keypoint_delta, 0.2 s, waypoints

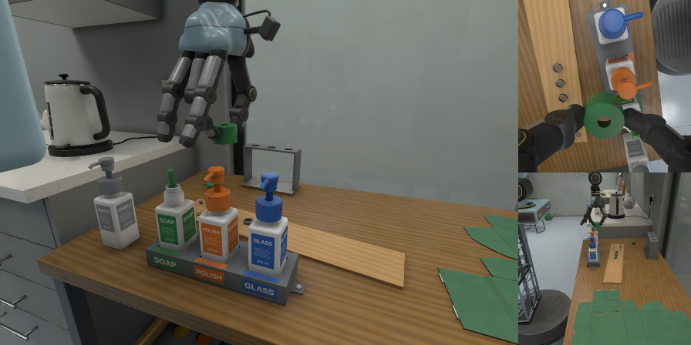R -60 62 445, 0 100 1, -59 1 -80, 34, tips 0 -30 176, 30 102 174, 0 27 178, -30 95 176. Base. Camera 339, 0 32 95, 100 0 0

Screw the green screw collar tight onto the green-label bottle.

R438502501486500490514499507t500512497i500506496m500482494r500500500 B500500500
